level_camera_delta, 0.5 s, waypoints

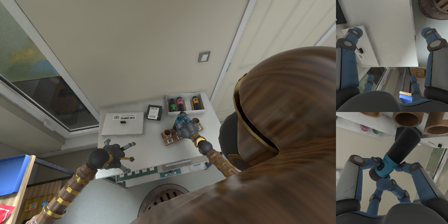R 77 848 518, -49 23 84, -78 -54 -31, 5, tips 0 -51 180, 23 2 179, 0 -26 114, -23 2 179. L -299 849 260, -6 94 33, 61 30 -73, 195, tips 0 110 179, 110 0 179, 0 -110 179, -110 0 179. Base. Camera 1051, 0 83 56, 100 0 0

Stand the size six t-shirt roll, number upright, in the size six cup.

R480505468552496465495t500506499i500498499m500500500r501498500 L500500500 B500500500
